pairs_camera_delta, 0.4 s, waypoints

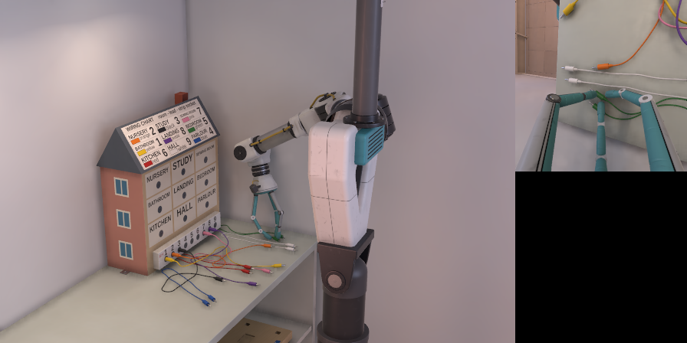R 56 209 2424, 21 98 6, -57 8 82, 18, tips 0 -16 200, 14 8 200, -12 7 199. Base. Camera 1011, -1 -94 -33

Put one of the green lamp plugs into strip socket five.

position x=+2 y=+5 z=-2 rotation rx=-0.2 ry=+0.0 rz=-0.1 grip=+1 thumb thumb_x=+0 thumb_y=+1 thumb_z=-1 index index_x=+0 index_y=+0 index_z=+0 middle middle_x=-3 middle_y=+2 middle_z=+1 | base forward=+0 left=+0 turn_left=+0.0
